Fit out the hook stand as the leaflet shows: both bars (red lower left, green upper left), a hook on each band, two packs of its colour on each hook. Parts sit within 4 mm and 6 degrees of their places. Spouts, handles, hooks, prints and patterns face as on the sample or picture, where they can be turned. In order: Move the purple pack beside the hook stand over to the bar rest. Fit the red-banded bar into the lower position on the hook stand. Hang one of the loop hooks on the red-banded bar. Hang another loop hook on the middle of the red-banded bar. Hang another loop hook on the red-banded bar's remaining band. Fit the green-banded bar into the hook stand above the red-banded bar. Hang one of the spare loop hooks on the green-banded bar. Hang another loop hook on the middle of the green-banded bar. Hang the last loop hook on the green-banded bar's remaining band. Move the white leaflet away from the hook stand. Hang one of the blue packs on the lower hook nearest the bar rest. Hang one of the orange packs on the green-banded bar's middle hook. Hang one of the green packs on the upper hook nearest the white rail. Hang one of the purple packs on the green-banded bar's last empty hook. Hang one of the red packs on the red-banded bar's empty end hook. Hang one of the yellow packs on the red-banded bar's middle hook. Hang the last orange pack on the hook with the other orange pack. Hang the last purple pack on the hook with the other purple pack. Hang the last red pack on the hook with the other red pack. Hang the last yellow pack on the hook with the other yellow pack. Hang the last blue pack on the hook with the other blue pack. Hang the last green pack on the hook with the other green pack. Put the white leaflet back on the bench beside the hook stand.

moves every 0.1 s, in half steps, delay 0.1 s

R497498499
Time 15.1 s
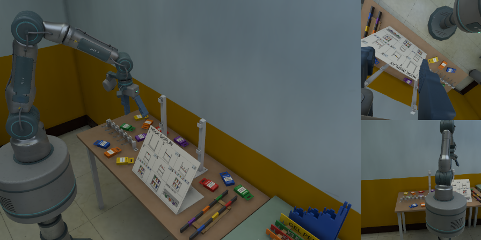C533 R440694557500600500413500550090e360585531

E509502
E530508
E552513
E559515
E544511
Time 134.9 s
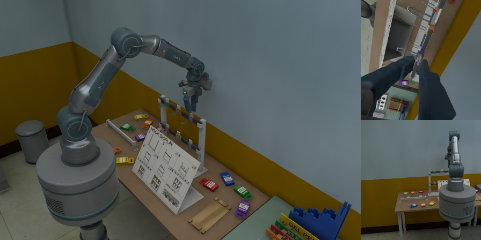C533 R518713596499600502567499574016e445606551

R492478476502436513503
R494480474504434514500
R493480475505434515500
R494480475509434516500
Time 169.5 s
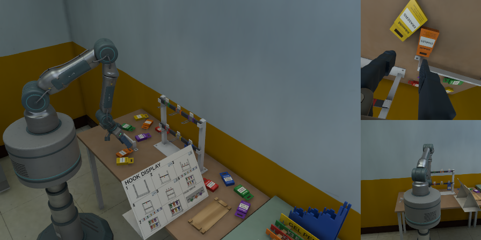C533 R415789625530591528432500573056e409636609

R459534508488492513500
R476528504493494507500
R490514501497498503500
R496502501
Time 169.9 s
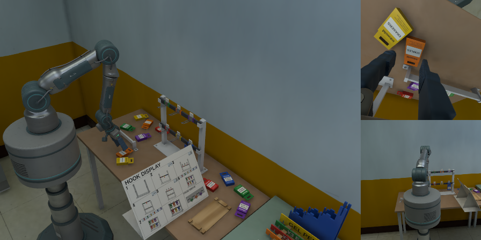C533 R408796627522595522428500569056e408641618

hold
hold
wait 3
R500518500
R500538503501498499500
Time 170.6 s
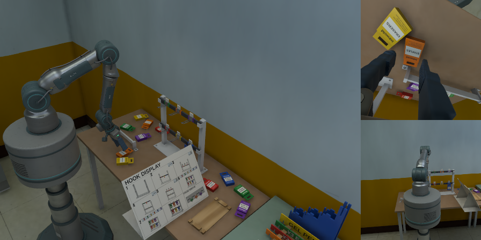C533 R408797627521595522428500570056e407642619

R503548506
R504542504
R504534502499500499500
R501528501
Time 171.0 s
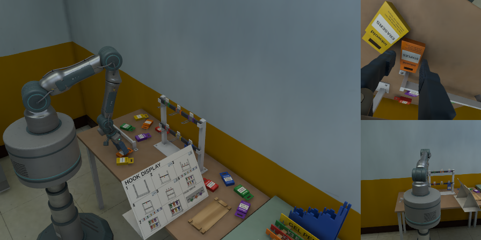C533 R409805628522595523428500569056e411651620

R500516500
hold
hold
hold
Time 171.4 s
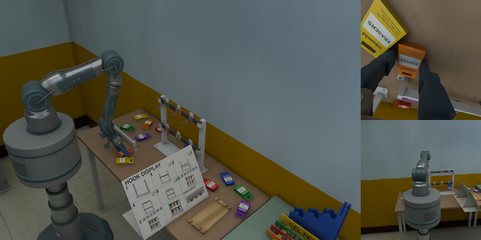C533 R410810628522595522428501569056e412656621

R499496501501500499488
hold
R497498500500500500500
hold
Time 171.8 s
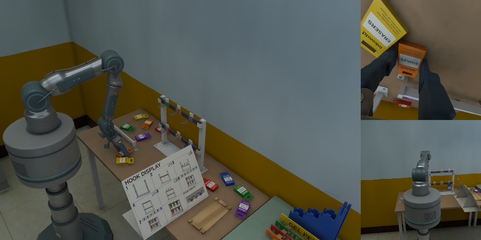C533 R410809628522595523428501569049e412656621

hold
hold
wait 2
R497480497
R496462496501502499500
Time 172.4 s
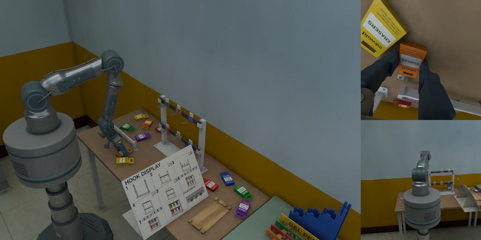C533 R410809628522595522428501569048e412655621

R497442486506506497500
R503434475511508495500
R524432470520512486500
R550434471528516477500
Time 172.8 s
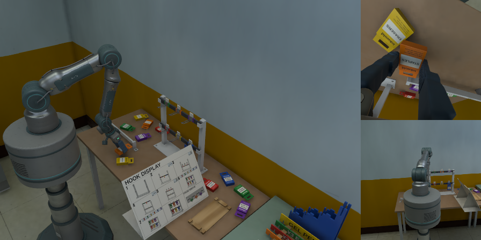C533 R411798624526593527431499572048e411646616

R581430474535518467500
R606422475542520457500
R617416475546518452500
R617414473546514449500
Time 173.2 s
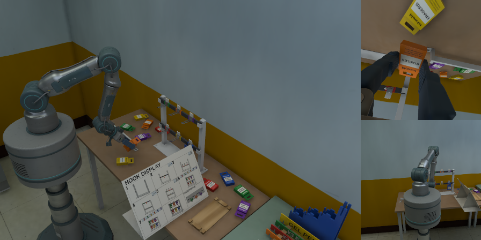C533 R429783619551574543440495580048e416643597

R615408469545510445500
R610404467545508443500
R603398463545506440500
R597396460542502440500
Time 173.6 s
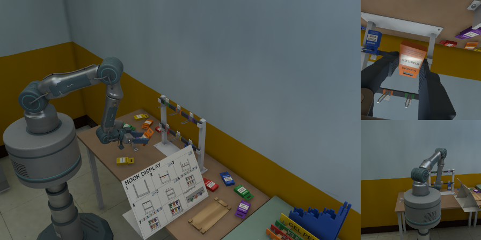C533 R452764613575535557442491581048e420648577

R589396460539500439500
R582400462534496440500
R570418474526496448500
R557438488519494460500
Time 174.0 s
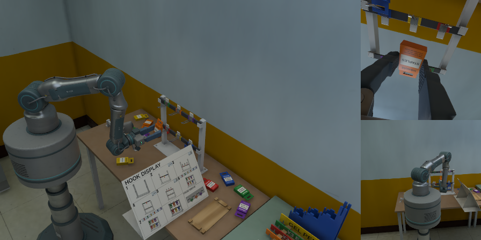C533 R470744605578487561438495578048e422657565

R544460502512496473500
R533480510507498484500
R519490509502500491500
hold
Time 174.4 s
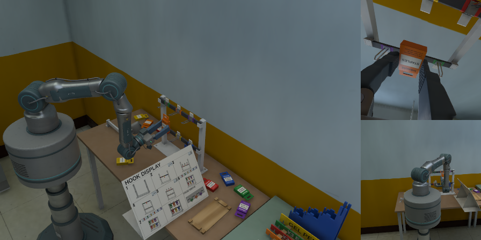C533 R479737606572469562435500576048e423663565

R498496499500500500500
R496498499
hold
hold
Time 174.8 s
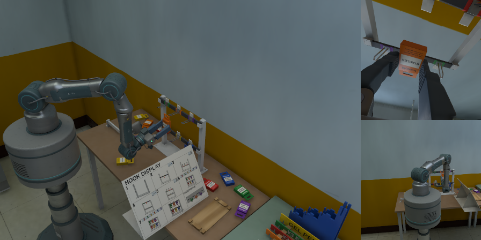C533 R480737606572469562435500576048e424663566

hold
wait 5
R503492505
R509488511501500498500
R512488513
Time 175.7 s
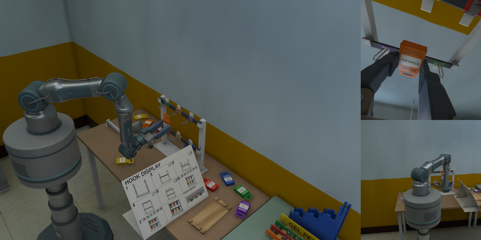C533 R481736607572469562435500576048e424663566

R511494512
R511498512500502500500
R509500511
R508502509
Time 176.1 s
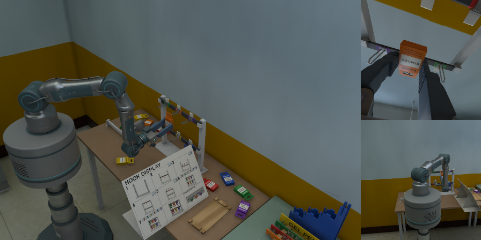C533 R484736609573468561436500576048e424663569

R509502508
R512502510
R514500514
R516500519
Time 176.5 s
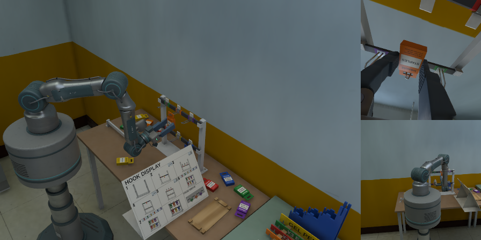C533 R487737612573468561436500577048e424664571

R520498520
R521498518
R519498518
R509500511
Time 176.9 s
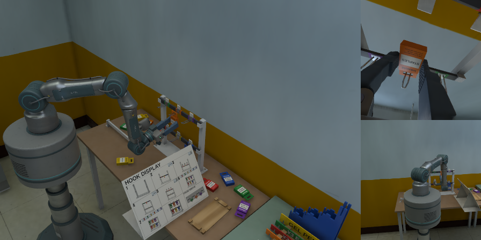C533 R491737616572468561436500576048e425665575

R503502503
R497502497
hold
hold
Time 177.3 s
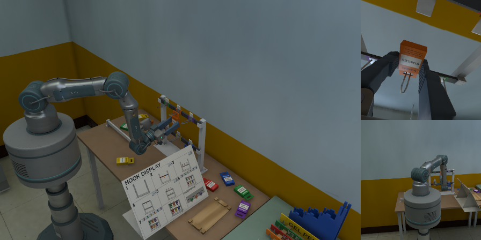C533 R492738617573468561436500577048e425666576

hold
hold
hold
R496496499
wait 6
R498498499
hold
R496498499
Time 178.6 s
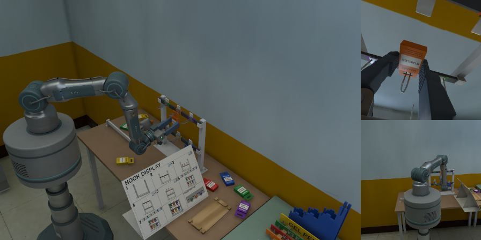C533 R492738617573468561436500577048e425666576

R496498499
hold
hold
R497498500500500500513
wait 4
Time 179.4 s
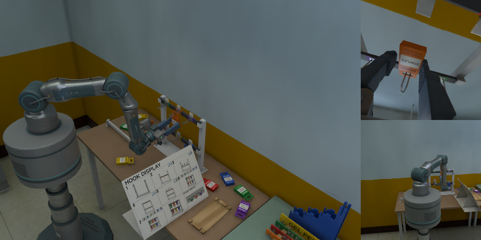C533 R492739617573468561436500577061e425667576

R497496497
hold
hold
hold
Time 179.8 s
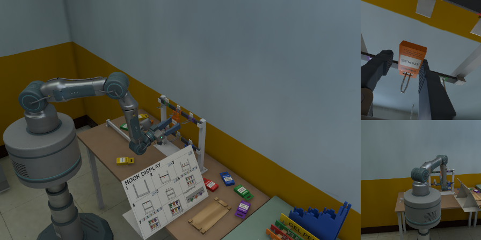C533 R492739617573468561436500577061e425667576

R490498497
R482502493
R469508484498500499500
R457514480497498497500
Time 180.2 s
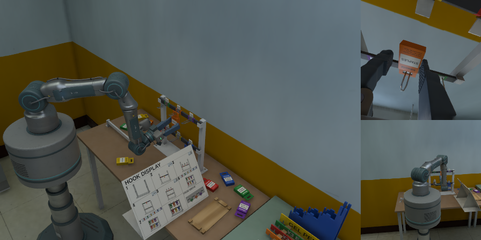C533 R491739616573469561436500577061e425667576

R446518490488494493500
R440522509477488487500
R432526539464482479500
R424532562456474471500
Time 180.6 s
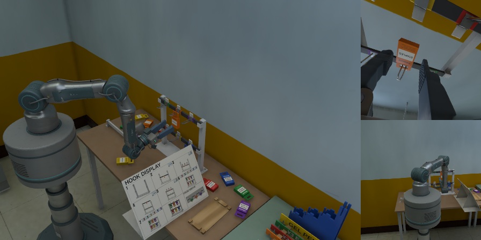C533 R481743614569471566433510574061e425668571

R424532578453470463500
R427530581453466459500
R431528583455464457500
R434526578458464453500
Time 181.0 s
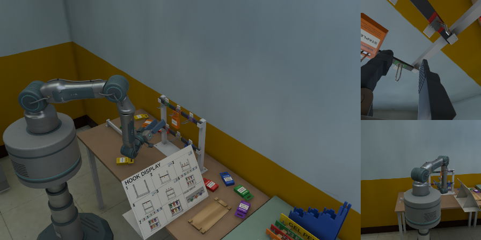C533 R466750629548481586428548551061e425668573

R435526576462462451500
R436526572466462450500
R438524568469460449500
R442524565473460448500
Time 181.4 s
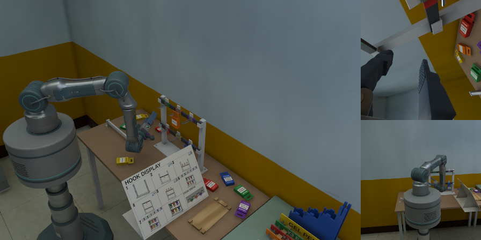C533 R453756645520495598442580516061e425666580

R444526564475458447500
R442528560478458445500
R445526559483458446500
R445526557487456447500
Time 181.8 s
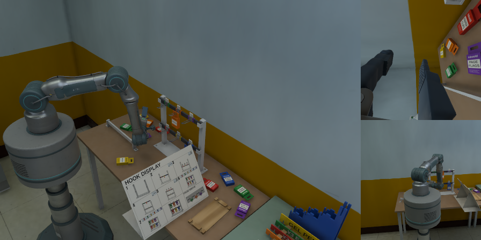C533 R442763658492511599477597488061e424664590

R447528554488456448500
R448528553490456447500
R450528550492454448500
R454528549495452447500
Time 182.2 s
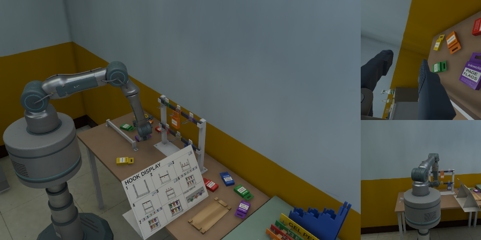C533 R431769670468526591520596479061e421662602

R455528547499452448500
R458526544500452451500
R464526543501452450500
R468524541502452452500
